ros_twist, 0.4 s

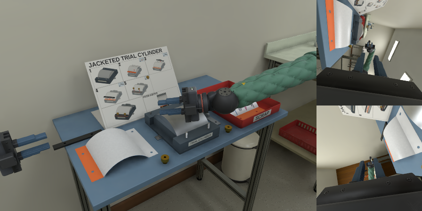R 715 -80 188, 65 74 -14, -11 -9 -99, 26. L 800 291 170, -8 -100 0, 0 0 100, 26. Base. Camera 150 355 597, 70 -52 -49, -60 -80 -2

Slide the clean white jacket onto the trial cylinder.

right_twist: {linear: {x: -0.008, y: 0.183, z: -0.044}, angular: {x: -0.12, y: 0.15, z: -0.84}}
right_gripper: {position: 0.026}
left_twist: {linear: {x: 0.000, y: 0.002, z: 0.001}, angular: {x: -0.01, y: 0.00, z: 0.00}}
left_gripper: {position: 0.026}
cmd_vel: {linear: {x: 0.000, y: 0.000}, angular: {z: -0.002}}
